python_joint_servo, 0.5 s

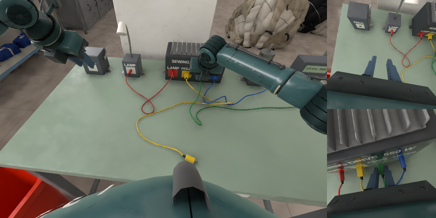R joints 75 15 -79 65 50 -70 52, 666 -81 868, 52 0 -86, 0 -100 0, 16. L joints 77 67 -62 115 74 -83 38, 499 298 1011, 51 -7 -86, -13 -99 0, 30. Torso joints 348. Base. Head 7 48. Camera 107 9 1274, 66 8 -74, 12 -99 0
right.servo_j([1.312, 0.269, -1.371, 1.138, 0.871, -1.228, 0.915])
right.gripper.move(0.016)
left.servo_j([1.344, 1.176, -1.075, 2.009, 1.285, -1.440, 0.657])
left.gripper.move(0.030)
torso.move(0.348)
base.move(0.000, 0.000, 0.000)
head.move(0.122, 0.839)

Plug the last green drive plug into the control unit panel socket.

right.servo_j([1.319, 0.224, -1.362, 1.027, 0.879, -1.188, 0.858])
right.gripper.move(0.000)
left.servo_j([1.343, 1.171, -1.077, 2.001, 1.284, -1.439, 0.653])
